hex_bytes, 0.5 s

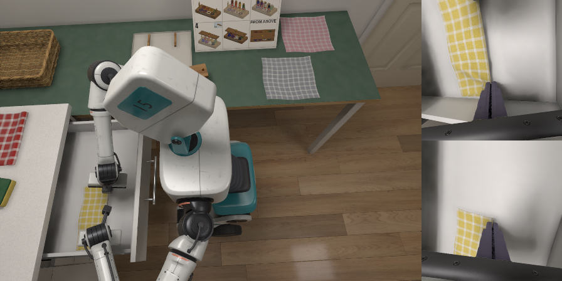R -438 1017 230, -35 94 -2, 94 35 5, 2. L -429 1017 36, -34 94 -1, 94 34 5, 2. Base. Camera 1002, -2 92 40, 100 2 0

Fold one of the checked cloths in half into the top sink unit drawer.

8007FB803800800800D758048037FA8208117FED7B800800800
